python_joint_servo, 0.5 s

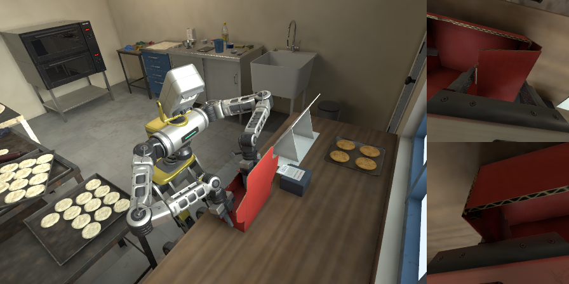R joints 76 48 -86 124 -125 84 -105, 434 -153 24, 41 1 -91, -3 100 0, 9. L joints 105 32 -104 114 -91 70 -97, 414 56 78, 19 -14 -97, 0 99 -14, 91. Torso joints 314. Base. Camera 798 -638 865, -53 62 -57, 79 60 -9
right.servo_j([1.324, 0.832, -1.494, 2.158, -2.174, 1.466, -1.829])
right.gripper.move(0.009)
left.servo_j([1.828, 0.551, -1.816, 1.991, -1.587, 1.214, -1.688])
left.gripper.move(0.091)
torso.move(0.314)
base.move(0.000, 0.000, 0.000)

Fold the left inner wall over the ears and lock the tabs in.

right.servo_j([1.313, 0.836, -1.504, 2.169, -2.209, 1.454, -1.817])
right.gripper.move(0.000)
left.servo_j([1.714, 0.828, -1.706, 2.079, -1.483, 0.943, -1.931])
left.gripper.move(0.108)
